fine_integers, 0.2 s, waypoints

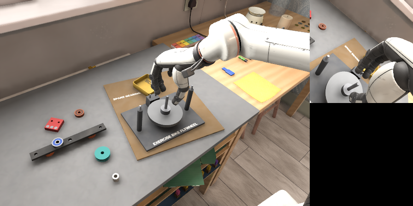R 566 143 136, 1 0 -100, 98 22 1, 47, tips 20 31 176, 33 99 178, 8 99 178, -14 60 84, -32 59 76. Base. Camera 125 488 641, 59 -40 -70, -50 -86 7
56566,14279,13647,19572,24483,181,4667,2043,3131,17621,3328,9948,17818,755,9906,17822,-1394,6016,8394,-3158,5872,7606,0,0,0

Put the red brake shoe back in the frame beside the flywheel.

57059,15615,16734,19398,24709,93,6959,2085,2056,17692,3328,11248,17818,855,11206,17822,-1393,5718,9081,-3056,5561,8225,-7,0,-3
